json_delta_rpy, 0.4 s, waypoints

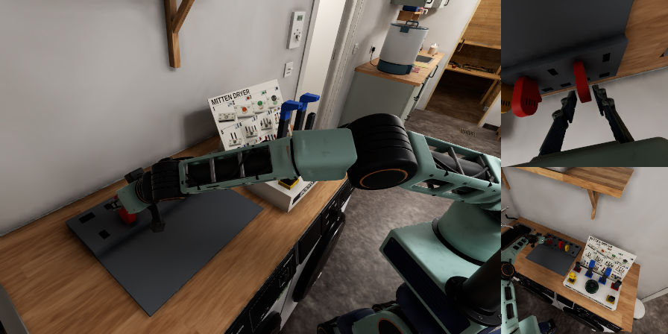R 385 769 116, 62 45 -64, -59 81 -1, 40. Base. Camera -175 634 604, 76 -29 -58, -29 -95 9

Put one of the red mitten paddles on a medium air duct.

{"arm": {"position": {"x": 4.8, "y": 4.0, "z": -13.5}, "rotation": {"roll": 0.5, "pitch": 0.1, "yaw": 0.0}, "grip": 0.00}, "base": {"forward": -0.1, "left": 0.0, "turn_left": 0.0}}
